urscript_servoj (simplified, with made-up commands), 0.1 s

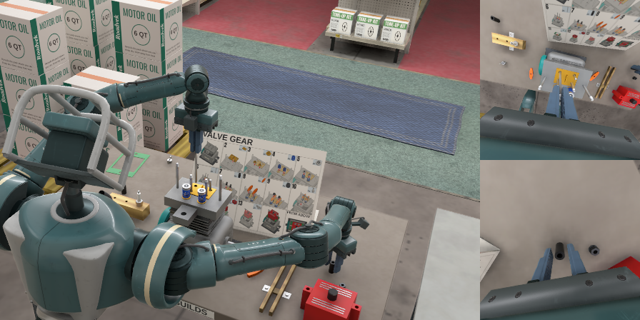R joints 93 55 -114 58 -77 73 -149, 531 -491 29, 0 0 -100, -50 -86 0, 29. L joints 122 -7 -95 51 120 -104 60, 470 -68 349, -1 0 -100, 0 -100 0, 5. Torso joints 284. Base. Camera -722 -667 1165, 79 31 -54, 39 -92 5
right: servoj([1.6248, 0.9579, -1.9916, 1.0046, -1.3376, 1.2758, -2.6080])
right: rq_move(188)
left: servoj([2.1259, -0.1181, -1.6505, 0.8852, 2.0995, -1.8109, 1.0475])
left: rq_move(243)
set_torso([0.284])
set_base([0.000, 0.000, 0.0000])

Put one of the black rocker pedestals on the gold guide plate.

right: servoj([1.6259, 0.9587, -1.9914, 1.0056, -1.3383, 1.2759, -2.6075])
left: servoj([2.1076, -0.1001, -1.6524, 0.9357, 2.0891, -1.7833, 1.0709])
left: rq_move(254)
set_base([0.000, 0.000, 0.0001])
